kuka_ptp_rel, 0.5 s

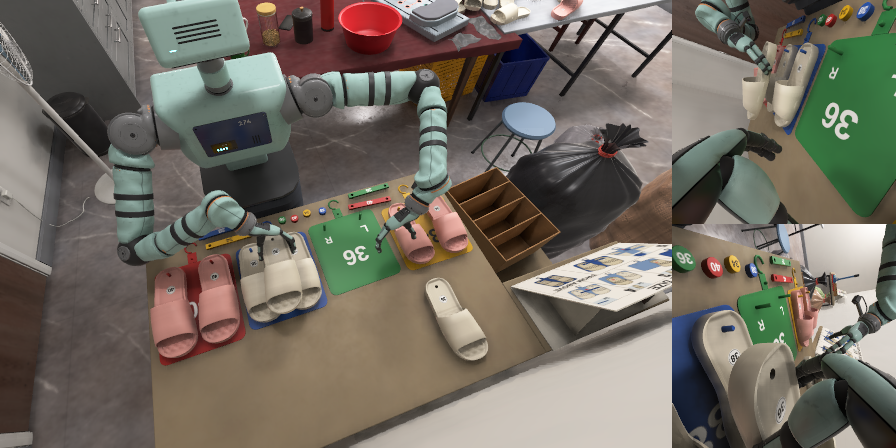R joints 48 30 -49 131 61 -92 11, 394 18 907, 54 0 -84, -1 100 0, 75, tips 15 -6 105, 17 81 105, 3 82 105. L joints 38 92 -39 105 140 -53 -77, 479 345 926, 42 -1 -91, -1 100 -1, 81, tips 13 15 101, 18 -93 102, 4 -94 103. Torso joints 222. Base. Camera 802 56 1715, -48 16 -86, 32 95 0

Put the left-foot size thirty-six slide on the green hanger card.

R: PTP_REL {A1 1.20, A2 -7.36, A3 -5.39, A4 0.56, A5 -4.40, A6 -6.94, A7 8.01}
R: GRIP(60.2)
R: SET_thumb({thumb_x -1.4, thumb_y -0.2, thumb_z 0.3})
L: PTP_REL {A1 0.16, A2 0.00, A3 -0.06, A4 0.11, A5 -0.17, A6 0.01, A7 0.25}
